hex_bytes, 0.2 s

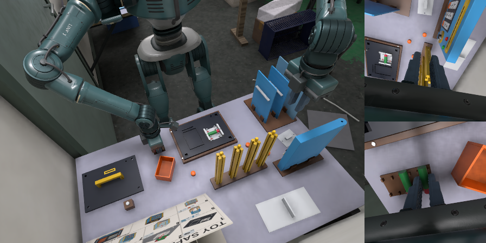R -171 748 411, 0 100 0, 35 0 -94, 13. L 271 491 388, 0 100 -1, 39 -1 -92, 18. Base. Camera 768, -8 81 58, 100 10 0

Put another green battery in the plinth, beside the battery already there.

8027FF726800800800ED3800800800800800800D61800800800
